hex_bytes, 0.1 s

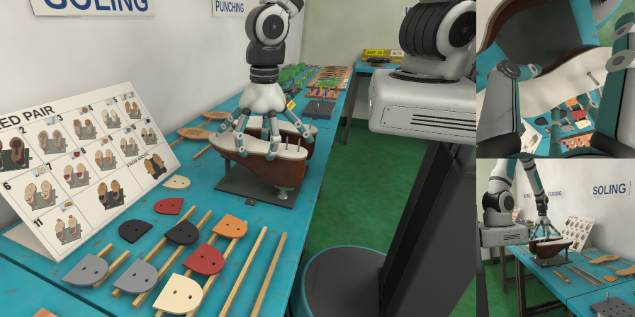R 51 264 554, -1 100 0, -26 0 -96, 83, tips 0 -49 146, 111 -36 130, 29 40 147, -30 41 147, -112 -36 130. Base. Camera 1209, 0 48 88, 100 1 0

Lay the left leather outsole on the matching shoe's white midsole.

80080080080080080078C8008008008008008008008008008117FD7FF800800800800800800
